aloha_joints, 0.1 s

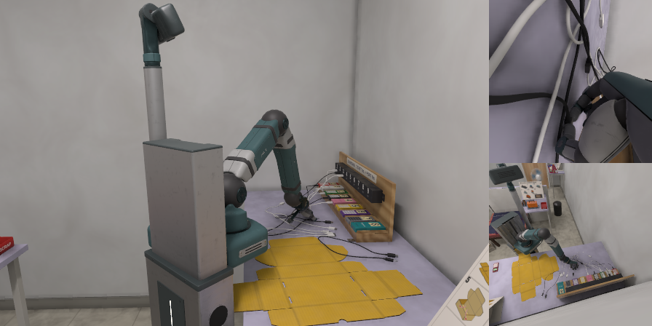R joints -11 51 109 -37 -61, 676 101 2, 60 -41 -68, 57 82 0, 0, tips 18 37 105, 19 58 107, 7 44 64. Torso joints 590. Base. Camera -574 -739 580, 68 71 -20, 72 -70 -3
[-0.198, 0.896, 1.900, -0.651, -1.061, 0.00, 0.018, 0.037, 0.105, 0.019, 0.058, 0.107, 0.007, 0.044, 0.064, 0.590, 0.000, 0.000, 0.000]

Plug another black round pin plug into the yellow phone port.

[-0.196, 0.900, 1.897, -0.651, -1.063, 0.00, 0.020, 0.055, 0.094, 0.022, 0.041, 0.097, 0.007, 0.045, 0.062, 0.590, 0.000, 0.000, 0.000]
